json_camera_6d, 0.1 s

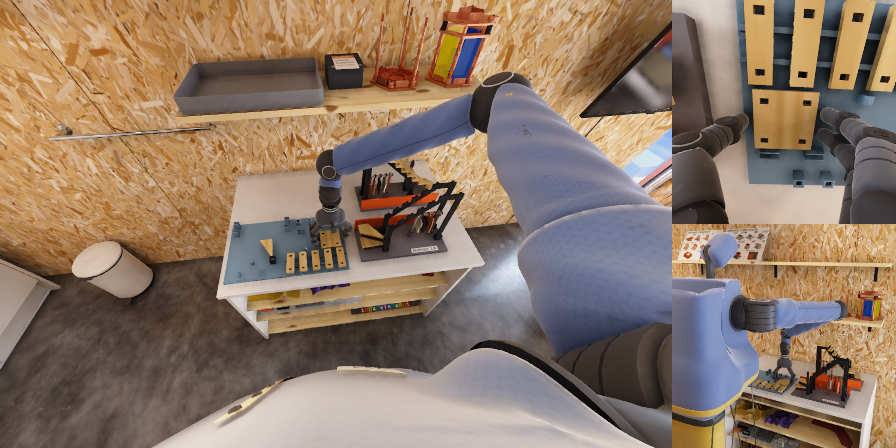R -23 53 983, -2 62 79, -99 9 -9, 94, tips 0 -59 177, 15 57 179, -15 58 178. Head -9 52. Camera 840, 0 -62 -79
{"arm": {"position": [-0.023, 0.053, 0.983], "rotation": [0.124, 0.782, -0.611, -0.992, 0.087, -0.090], "gripper": 0.094, "thumb": [0.000, -0.059, 0.177], "index": [0.015, 0.057, 0.179], "middle": [-0.015, 0.058, 0.178]}, "head": [-0.149, 0.900]}

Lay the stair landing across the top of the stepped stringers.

{"arm": {"position": [-0.023, 0.055, 0.985], "rotation": [0.124, 0.783, -0.610, -0.992, 0.087, -0.091], "gripper": 0.094, "thumb": [0.000, -0.059, 0.177], "index": [0.015, 0.058, 0.179], "middle": [-0.015, 0.058, 0.178]}, "head": [-0.148, 0.900]}
